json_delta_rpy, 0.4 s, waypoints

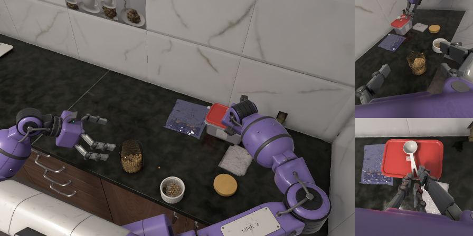R 511 -657 124, 47 -25 -85, -75 -62 -23, 13. L 543 -173 205, -7 -85 -53, -100 9 0, 128. Camera -83 -146 942, 63 -28 -73, -36 -93 5

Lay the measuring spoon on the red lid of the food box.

{"right": {"position": {"x": -0.3, "y": 0.3, "z": -2.5}, "grip": 0.30}, "left": {"position": {"x": 0.1, "y": 0.1, "z": 0.1}}}
